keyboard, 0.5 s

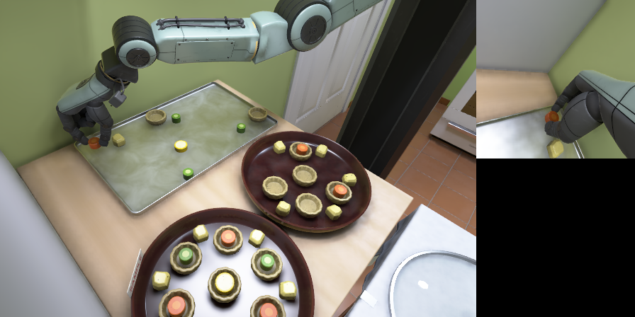R -300 461 493, -3 100 0, -100 -3 2, 10, tips 20 36 149, 21 77 150, 8 53 80, -13 50 72. Base. Camera 511, 5 71 70, 100 -7 0

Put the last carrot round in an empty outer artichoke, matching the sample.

> d54 r34 s12 q7 x10
